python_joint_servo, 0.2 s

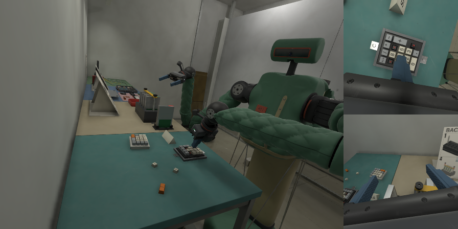R joints 13 40 33 144 -124 91 6, 565 -468 294, 93 13 -35, 18 -98 12, 110. L joints 88 36 -93 122 -91 62 -7, 605 -58 61, -2 -44 -90, -100 5 0, 0. Torso joints 598. Base. Camera 1094 442 391, -54 -80 -28, -84 51 15
right.servo_j([0.234, 0.694, 0.573, 2.518, -2.169, 1.584, 0.107])
right.gripper.move(0.110)
left.servo_j([1.529, 0.627, -1.617, 2.126, -1.586, 1.077, -0.131])
left.gripper.move(0.000)
torso.move(0.598)
base.move(0.000, 0.000, 0.000)

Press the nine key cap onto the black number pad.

right.servo_j([0.239, 0.699, 0.573, 2.519, -2.166, 1.587, 0.112])
left.servo_j([1.561, 0.675, -1.616, 2.089, -1.612, 1.086, 0.001])
left.gripper.move(0.026)
torso.move(0.596)
